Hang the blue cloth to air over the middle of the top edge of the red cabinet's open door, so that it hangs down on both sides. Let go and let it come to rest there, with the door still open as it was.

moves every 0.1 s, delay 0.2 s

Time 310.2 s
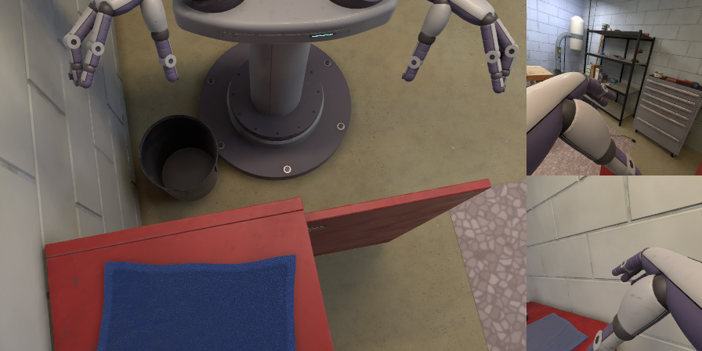C576 R449671332494554416416452475105t516488636i528615637m505616638r482616634 L566684334497561421409531527106t517512636i528385637m506384638r482384634

hold
Rm500498500
Rm500480500r501490502
Rm500458495r504459498
Rm500436476r506431479
Rm500442461r505432459
Rr503459464
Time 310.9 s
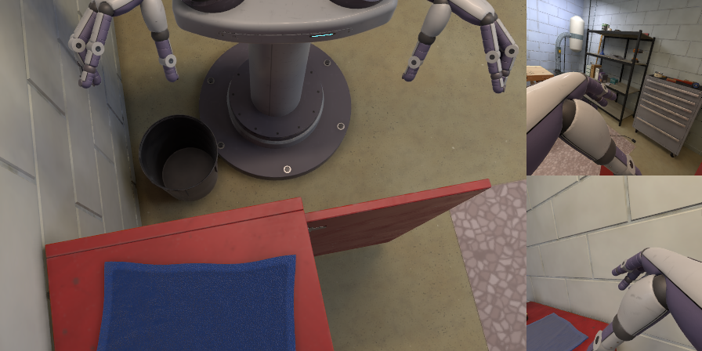C576 R449671332494554416416452475095t516488636i528615637m505584636r485589635 L566684334497561421409531527106t517512636i528385637m506384638r482384634

Rm500487482r501483474
Rr500495488
Ri500499500r500497493
R502504493502500499500t500506501i499494501m500499499
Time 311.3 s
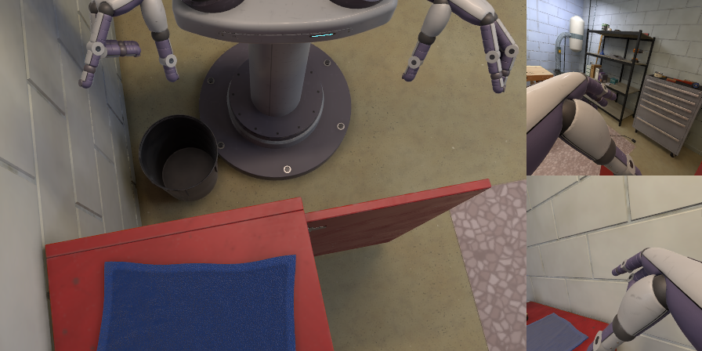C576 R449671332494554416416452475072t517488636i528615637m505537600r489532593 L566684334497561421409531527106t517512636i528385637m505384638r482384634

R505510483504501497500t500511501i499488501
R507517472507501495500t500512501i499486501r500500499
R510523463509501494500t500512500i499489500
R512527457510501493500t500512500i499490500
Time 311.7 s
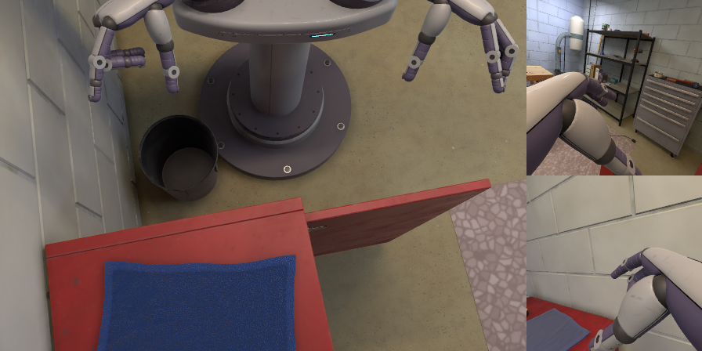C576 R450674329495556417415454474062t517494637i528608638m506536599r489530589 L566684334497561421409531527106t517512636i528385637m505384638r482384634

R513528455509501493500t500503500i500501500
R512528455509501492500t500510500i499491500m500499498r500500498
R512528456509500492500t500502500i500499500m500501500r500501500
R512529455508500493500t500503500r500500501
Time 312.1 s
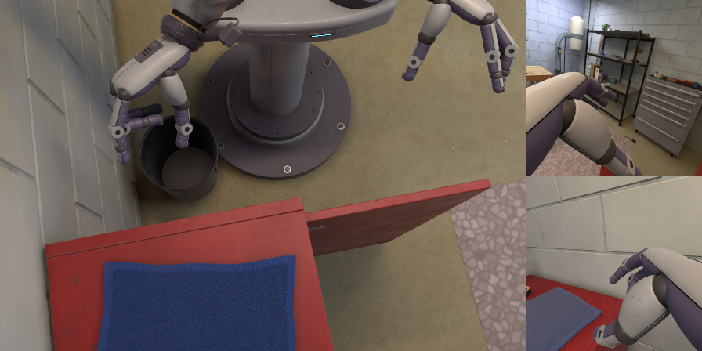C576 R456686309501568427410469470044t517506637i527597639m505536599r489531588 L566684334497561421409531527106t517512636i528385637m505384638r482384634

R512528455507500493500t500501500i500499500m500501501r500500501
R513529455507500492500t501515499i499484499m500499497r500499497
R512528457507500492500t500501500i500499500m500499500r500500499
R511529459507500493500t500503499i500496499
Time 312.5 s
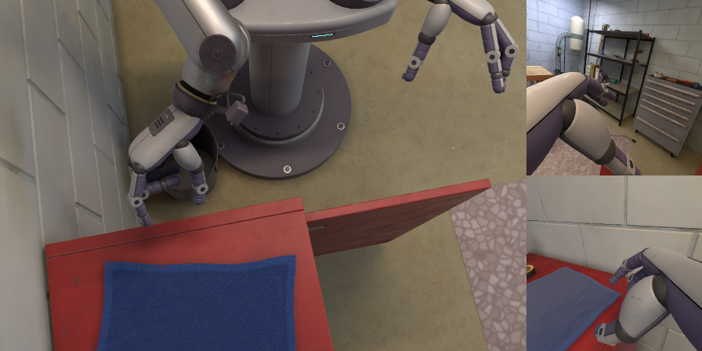C576 R461699289509576436407483467037t517511637i526593639m505537598r489531588 L566684334497561421409531527106t517512636i528385637m505384638r482384634

R510531462506500493500t499493500i500506500r500500502
R509531468506500493500
R507532473505500494500r500500501
R505529480504499495500
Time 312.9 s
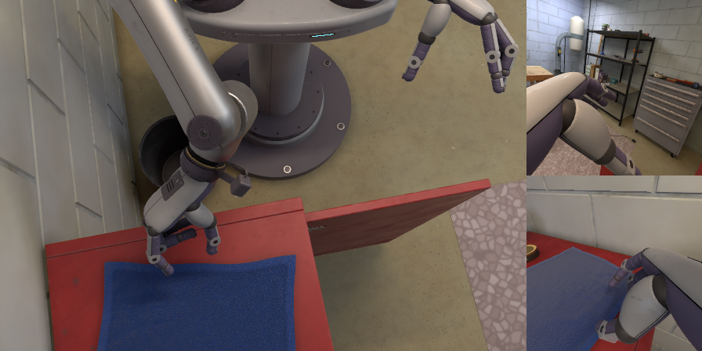C576 R466713272517581444406497467032t517514637i526589638m505536598r489531588 L566684334497561421409531527106t517512636i528385637m505384638r482384634

R504524486503499496500
R502515492502500498500
R501506498
hold
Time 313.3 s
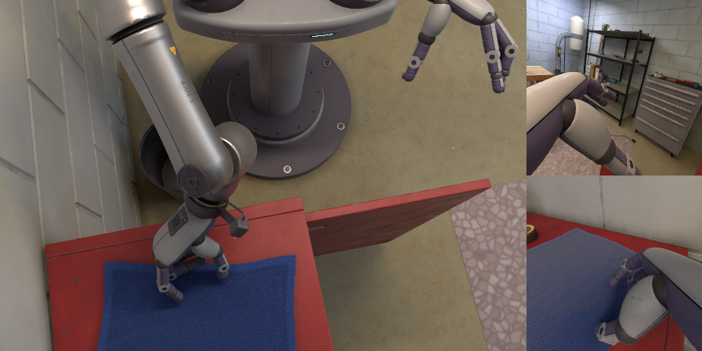C576 R469724264523583449406506466035t516512637i526590638m506536598r489531588 L566684334497561421409531527106t517512636i528385637m505384638r482384634

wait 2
R500501500
R500504500
R500506500
R500506500
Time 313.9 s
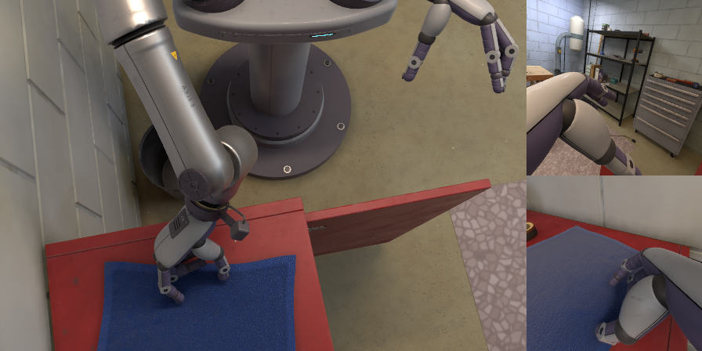C576 R469725264523583449406506467035t516512637i526590638m505536598r489531588 L566684334497561421409531527106t517512636i528385637m505384638r482384634

R500506500
R500507500
R500500500
hold
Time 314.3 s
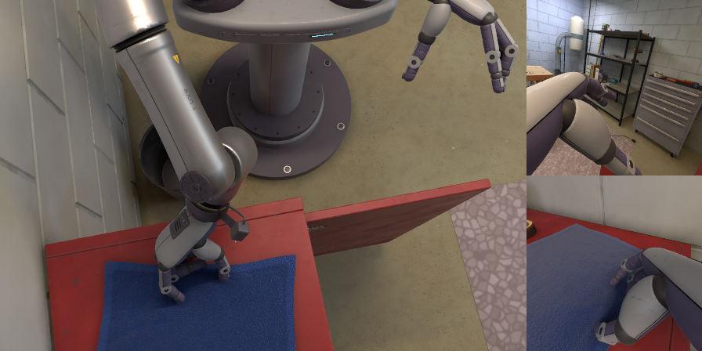C576 R469727264523583449406506466035t517511637i526590638m505536598r489531588 L566684334497561421409531527106t517512636i528385637m506384638r482384634

Rt498500500
hold
hold
hold
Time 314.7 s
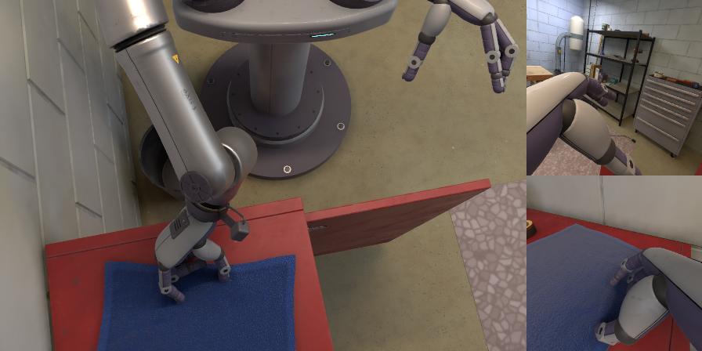C576 R469727264523583449406506467035t517511637i526590638m506536598r489531588 L566684334497561421409531527106t517512636i528385637m505384638r482384634

Rt499502500i500499500
Rt499505500i499495500
R500502500
R500503500i499495500
Rt499504500i499494500
hold
R500503499t499504500i500494500
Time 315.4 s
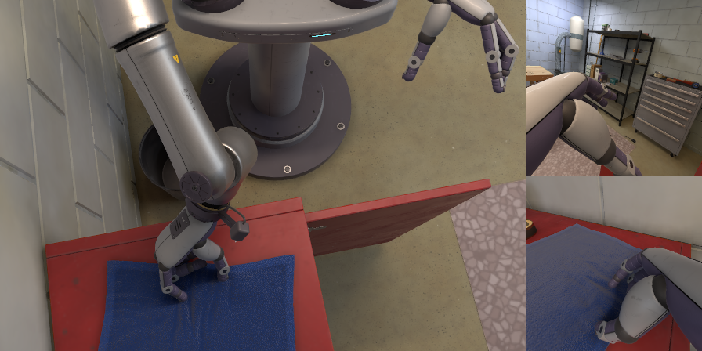C576 R469727264523583449406506466030t518514637i526586639m505536598r489531588 L566684334497561421409531527106t517512636i528385637m505384638r482384634

Rt498504500i499494500
R500503500t498504500i499493500
Rt498505500i499493500
R500504500t498505500i499493500
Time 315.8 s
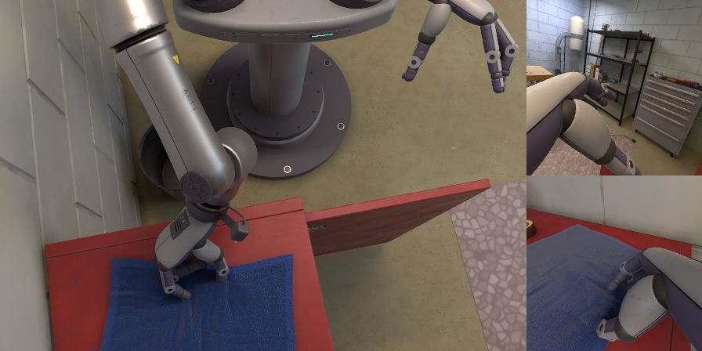C576 R469727264523583449406506466025t518516637i525579639m506536598r489531588 L566684334497561421409531527106t517512636i528385637m505384638r482384634

Rt498506500i499493500
R500503500i499492499
Rt498506499i499492499
Rt498506499i499493499
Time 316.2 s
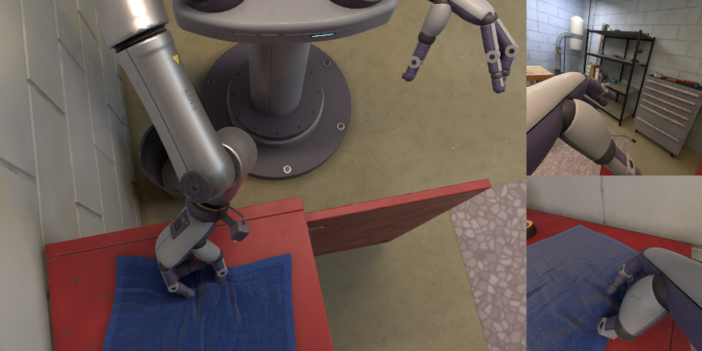C576 R469727264524583449406506466018t519519637i524571639m506536598r489531588 L566684334497561421409531527106t517512636i528385637m506384638r482384634

Rt498506500i500494500
Rt498505500i500495500
R500504500t497505500i499495500
Rt497507500i499494500
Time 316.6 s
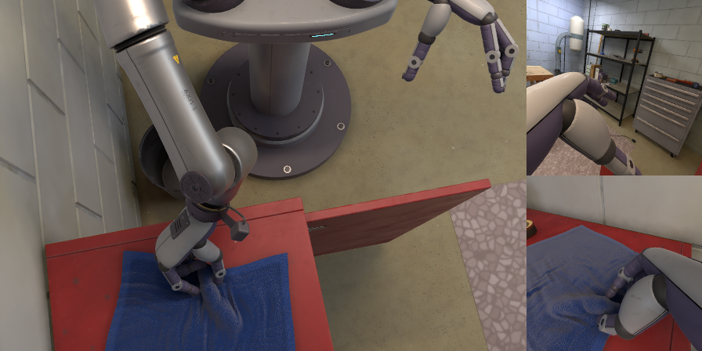C576 R469727264524583449406506466009t519524637i523563638m505536598r489531588 L566684334497561421409531527106t517512636i528385637m505384638r482384634

R500503500i499494500
Rt497508499i499494499
R499504500t497508499i500494498
Rt497508499
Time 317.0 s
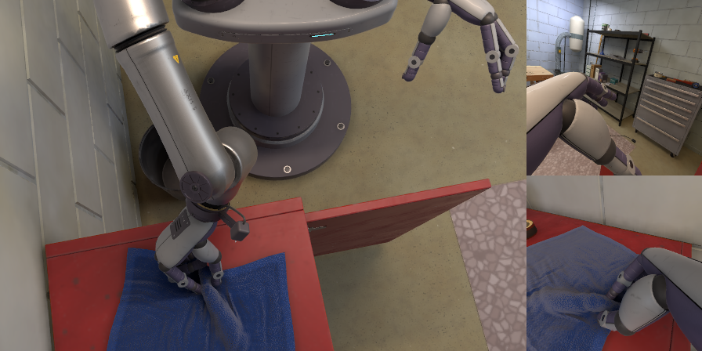C576 R469727264524583449406506466002t520528638i523557639m505536598r489531588 L566684334497561421409531527106t517512636i528385637m506384638r482384634

R499503500t497503500
Rt497511497i499491496m500500498r500500498
Rt499524492i498478489m500498495r500499495
Rt501535485i498467480m500498495
Rm500498495r500499495
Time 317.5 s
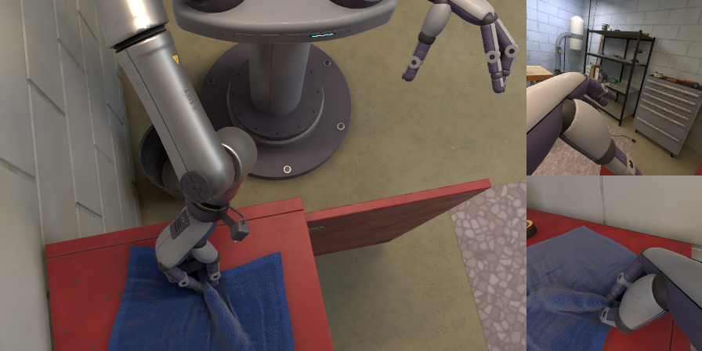C576 R469727264524583449406506466000t520533637i523553637m506536597r489531587 L566684334497561421409531527106t517512636i528385637m506384638r482384634

Rt501535485m500498495r500499495
Rm500498495r500499495
Rt501536485i498467479m500498495r500499495
Rm500499495r500499495
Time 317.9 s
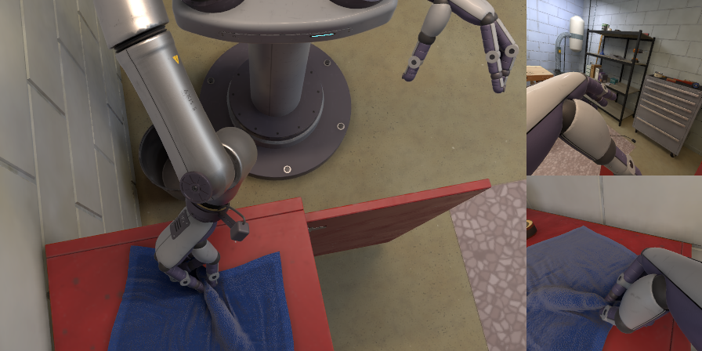C576 R469727264524583449406506466000t520534637i522552637m505533591r489529581 L566684334497561421409531527106t517512636i528385637m505384638r482384634

R501495500500499501500m500499495r500499495 L507500500
R503484501499497501500m500499495r500500495 L516500500
R508469501498495501500m500500496r500500495 L526500502
R511458502497493502500m500500496 L532500502
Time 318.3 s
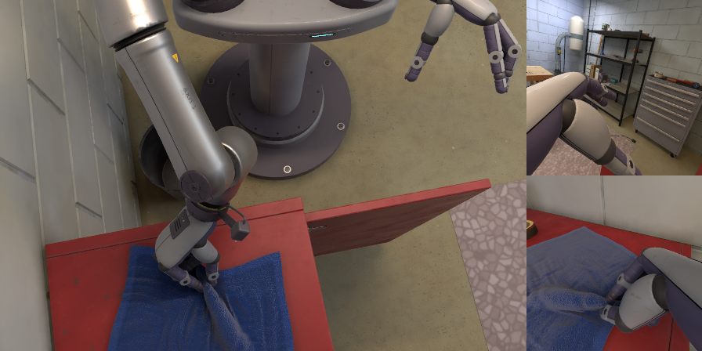C576 R469725264524583449406505465000t520535637i522552637m506531584r489528574 L568683334497561420409531527106t517512636i528385637m505384638r482384634

R515454503497492502500 L537500502
R517453504497492502500m500501497 L539500501
R522454505497492502500 L540499502
R526456505497492501500 L539499502
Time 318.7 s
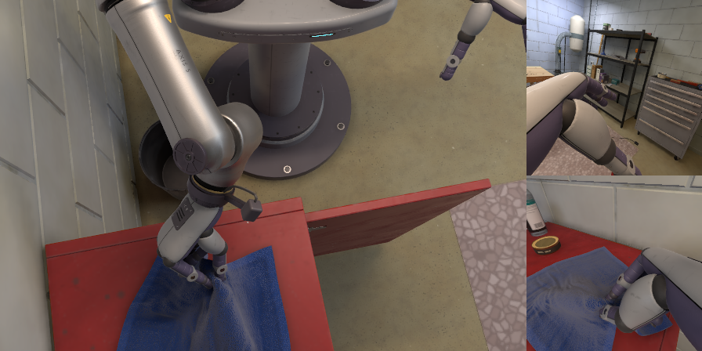C576 R475707265527581449410501456000t520535637i522552637m505531580r489528570 L583684334496561421409530528106t517512636i528385637m505384638r482384634

R530458506497492501500 L537499502
R533462507497492502500 L533500501
R537465508497492502500 L527500501
R539469508497493501500 L518500501
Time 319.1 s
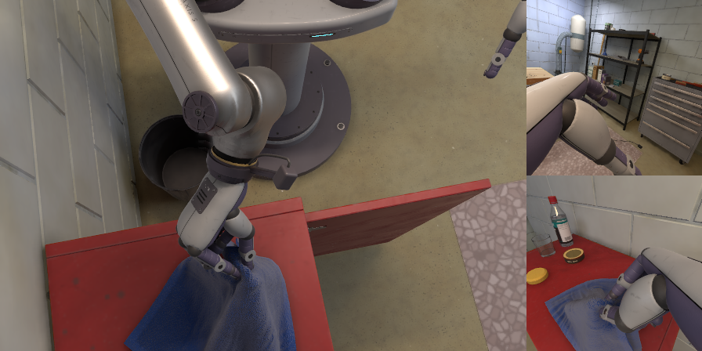C576 R485691267530580448416498447000t520535637i522552637m505532578r489528570 L597684335496561421409530528106t517512636i528385637m505384638r482384634

R543473509497494501500 L510499500
R545478509498494501500
R547481510498494501500 L501500500
R547485510498495501500
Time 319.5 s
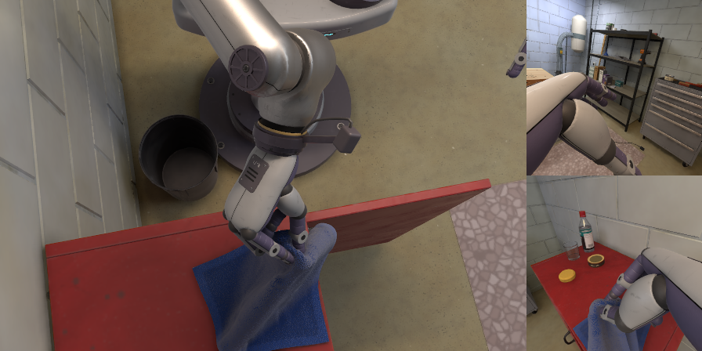C576 R505675271534579449422493437000t520535637i522552637m506532578r489528570 L606683335496561421409530527106t517512636i528385637m506384638r482384634

R549488510498495501500
R549491510498496500500
R549492511498496500500
R550494511498496501500
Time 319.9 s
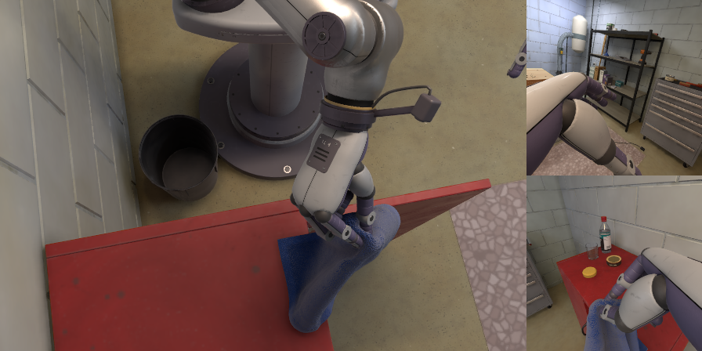C576 R526669275537578449428490432000t520535637i522552637m505532578r489528570 L606684335496561421409530527106t517512636i528385637m505384638r482384634

R548495510498496501500
R543495509499497500500
R534496507499498500500
R523498505499498500500
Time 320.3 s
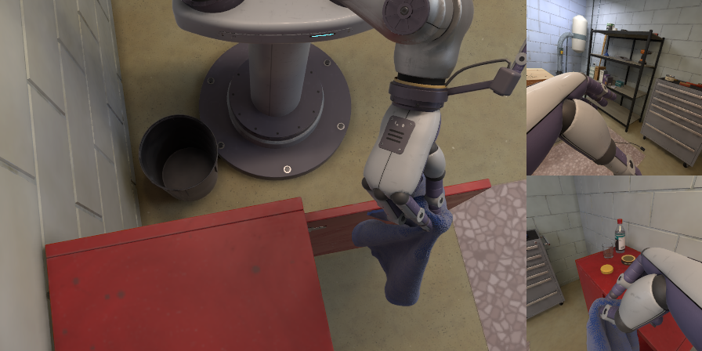C576 R545667279538577450431487428000t520535637i522552637m506532578r489528570 L606684335496561421409530527106t517512636i528385637m506384638r482384634

R511499502
R504499501
R501500500
hold
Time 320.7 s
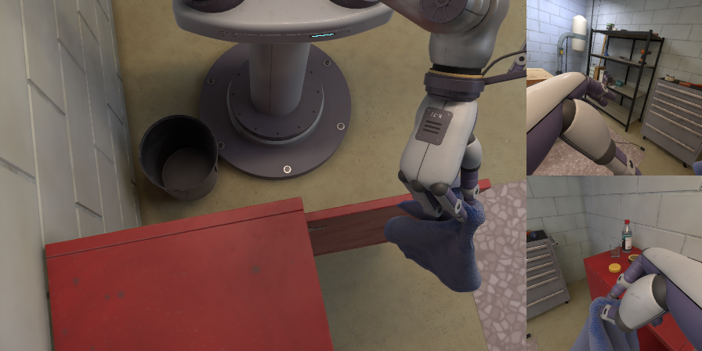C576 R556665282539577450433487427000t520535637i522552637m506532578r489528570 L606684335496561421409530527106t517512636i528385637m505384638r482384634

hold
hold
hold
hold
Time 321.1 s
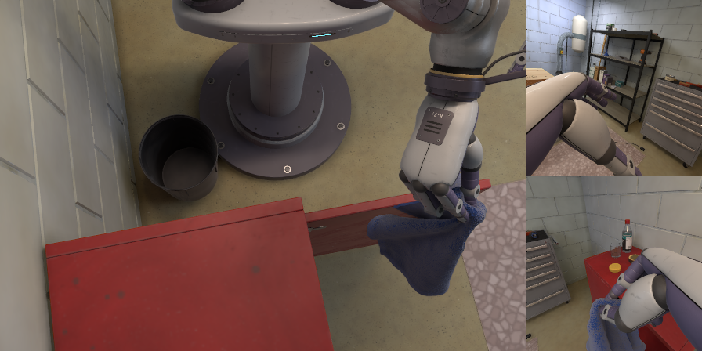C576 R556665282540577450433487427000t520535637i522552637m506532578r489528570 L606684335496561421409530527106t517512636i528385637m505384638r482384634

hold
hold
hold
hold
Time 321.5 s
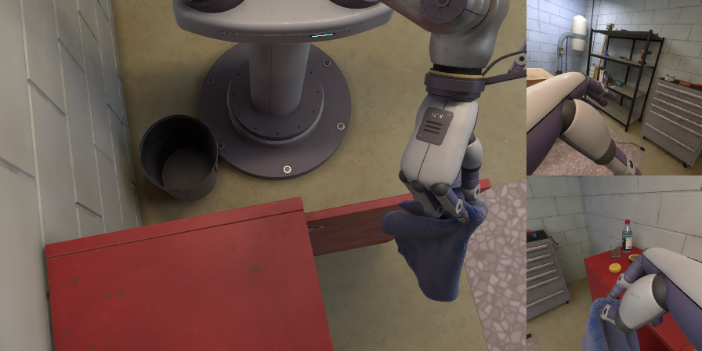C576 R556665281540577450433487427000t520535637i522552637m506532578r489528570 L606684335496561421409530527106t517512636i528385637m506384638r482384634

hold
hold
R500512502
R499525505
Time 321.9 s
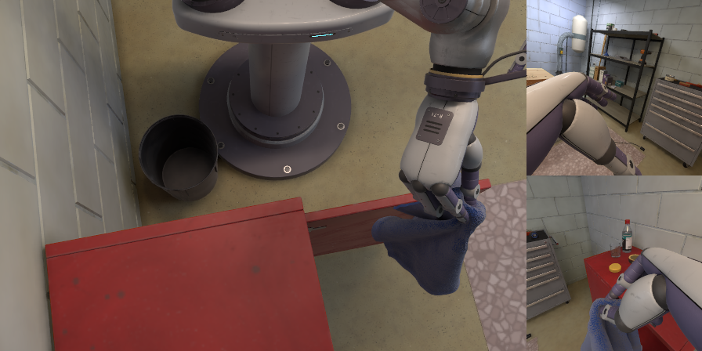C576 R556665281540577450433487427000t520535637i522552637m506532578r489528570 L606684335496561421409530527106t517512636i528385637m506384638r482384634

R498537507501500501500
R498545510
R498550513501500501500
R497549516501500501500
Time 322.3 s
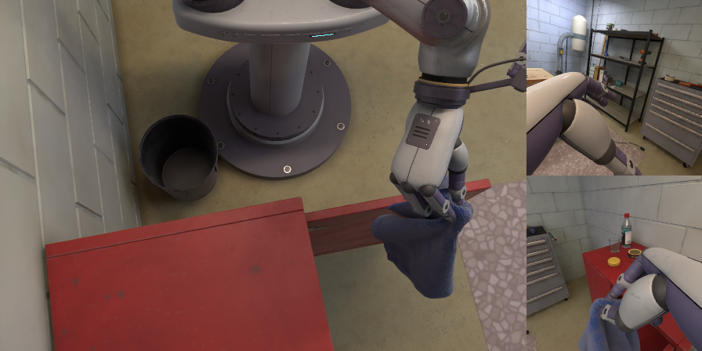C576 R555678284539578450433487427000t520535637i522552637m506532578r489528570 L606684335496561421409530527106t517512636i528385637m505384638r482384634

R496547520502500501500
R495543525502500501500
R494539531
R493534534501500501500
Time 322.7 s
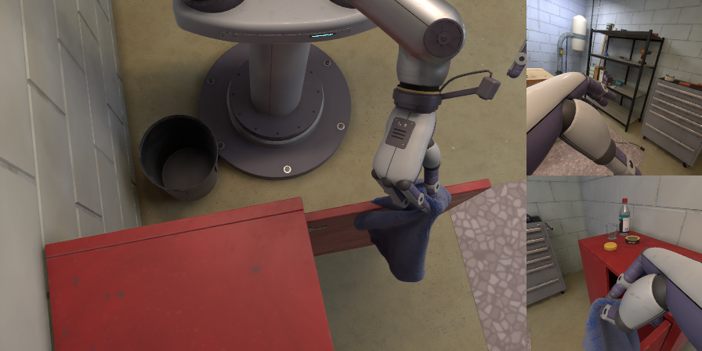C576 R554697290538578451433487427000t520535637i522552637m505532578r489528570 L606684335496561421409530527106t517512636i528385637m506384638r482384634

R493532537502500502500
R493530536
R494531534502500501500
R495535529502500501500
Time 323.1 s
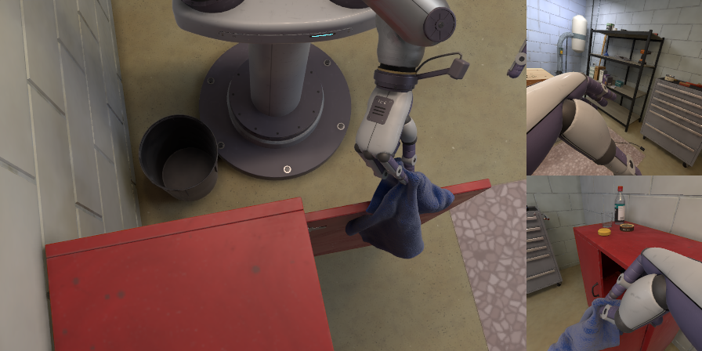C576 R551714307537580453434487426000t520535637i522552637m506532578r489528570 L606684335496561421409530527106t517512636i528385637m506384638r482384634

R496538523502500501500
R497539516
R497541510502500502500
R499542505
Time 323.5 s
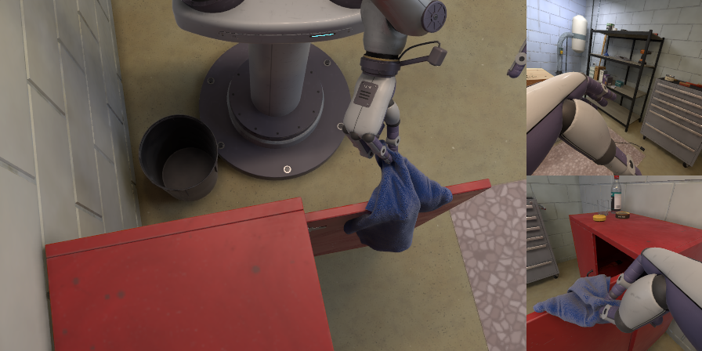C576 R549730319536581454434488426000t520535637i522552637m506532578r489528570 L606683335496561421409530527106t517512636i528385637m505384638r482384634

R500541501
R500539499501500501500
R500531499
R500523499
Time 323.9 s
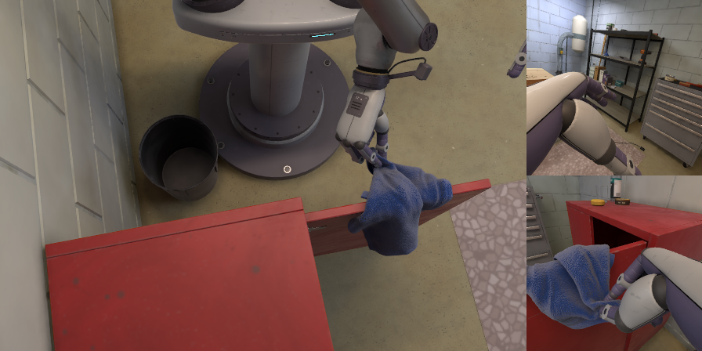C576 R549748320535582455434488426000t520535637i522552637m506532578r489528570 L606683335496561421409530527106t517512636i528385637m505384638r482384634

R500513499
hold
hold
hold
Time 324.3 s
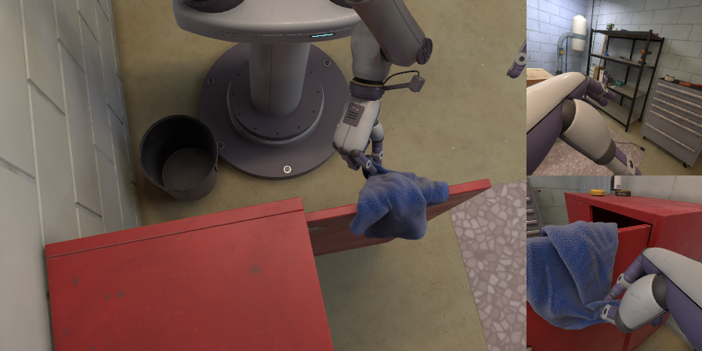C576 R549756320534583456434488426000t520535637i522552637m506532578r489528570 L606684335496561421409530527106t517512636i528385637m506384638r482384634

hold
hold
hold
hold
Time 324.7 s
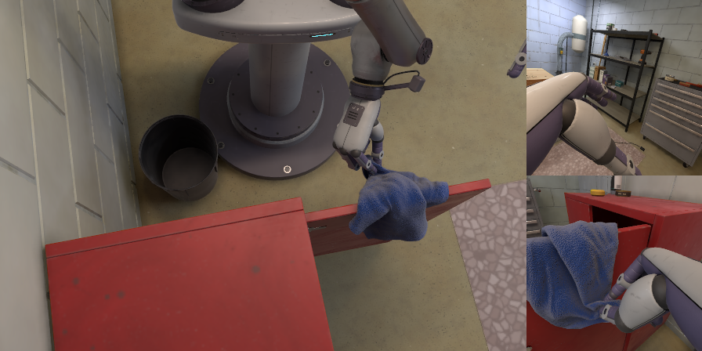C576 R549756320534583456434488426000t520535637i522552637m505532578r489528570 L606684335496561421409530527106t517512636i528385637m505384638r482384634

R499500502t500532487i498470482m500500501r500500501
R499501503t498515495i499491494m500501508r500500507
R499502505t497492500i502519502m500503515r500501510
R499503507t496483500i503528502m500504518r500502510
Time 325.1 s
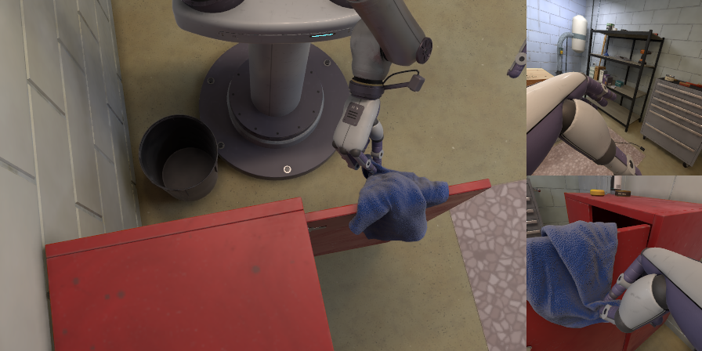C576 R549756320535583456434488426000t520535637i522552637m506532579r489528571 L606684335496561421409530527106t517512636i528385637m505384638r482384634

R498504509t496480500i502528500r500502510
R497504511t498487500i502518499r500502509
R494502516501500501500t500496500i501507499r500501506
R490500520502500501500
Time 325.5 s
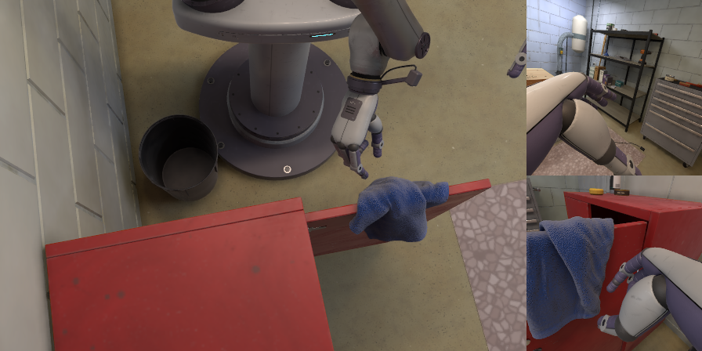C576 R548758324534583456434488426022t516519637i525580638m506536598r489530584 L606684335496561421409530527106t517512636i528385637m505384638r482384634

R484496526503500502500t500501500
R479491531504500503500t500501500
R477486530504500503500
R477484525503500503500
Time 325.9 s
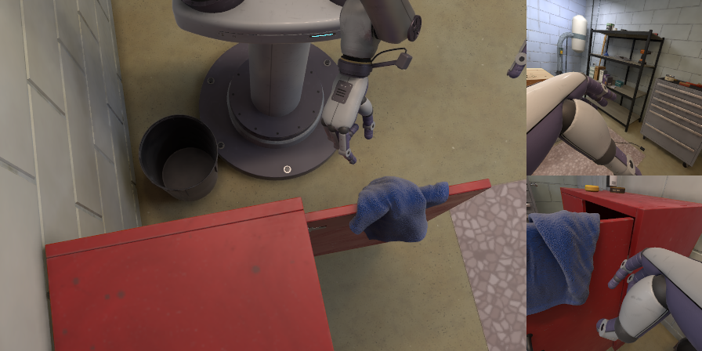C576 R542757334533585459434489425026t516518637i526585638m505536598r489530588 L606684335496561421409530527106t517512636i528385637m505384638r482384634

R482485518503500502500
R488489512
R494494505501500501500
hold
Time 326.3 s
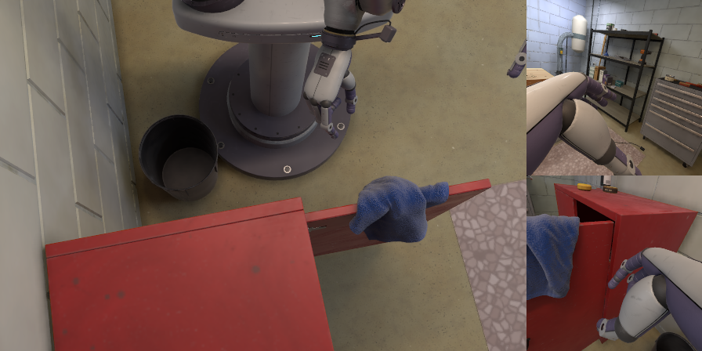C576 R534751343530587462435490425026t517518637i526585638m506536598r489530588 L606684335496561421409530527106t517512636i528385637m506384638r482384634

hold
hold
hold
hold
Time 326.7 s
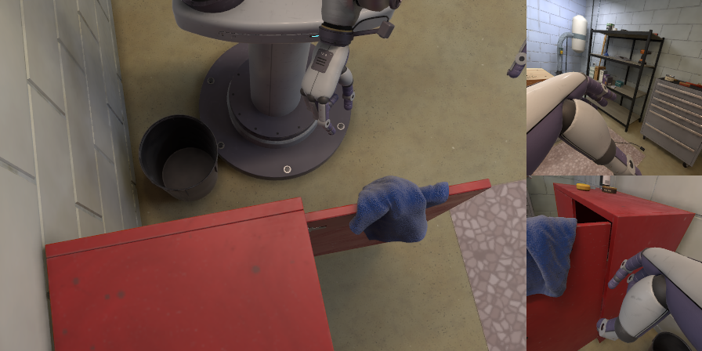C576 R533750345530588463435490425026t517518637i526585638m505536598r489530588 L606684335496561421409530527106t517512636i528385637m505384638r482384634

hold
hold
hold
hold
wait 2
